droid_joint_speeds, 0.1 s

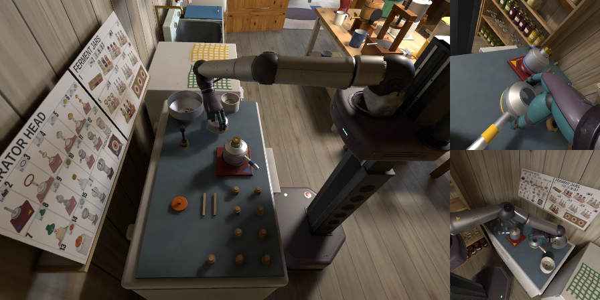R joints 13 96 -56 36 -101 -107 20, 557 -185 78, -5 11 -99, -40 91 12, 89, tips 14 -6 124, 24 99 125, 6 98 125, -10 42 59, -21 40 53. Torso joints 883. Base. Camera 562 585 801, -4 -64 -77, -100 1 4

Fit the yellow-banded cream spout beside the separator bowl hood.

[-0.39, -0.61, -0.05, 1.04, 0.07, -0.01, 0.11, 0.22, 0.000, 0.000, 0.000, 0.000, 0.000, 0.000, 0.000, 0.000, 0.000, 0.000, 0.000, 0.000, 0.000, 0.000, 0.000, 0.000, 0.000, 0.000, 0.00]
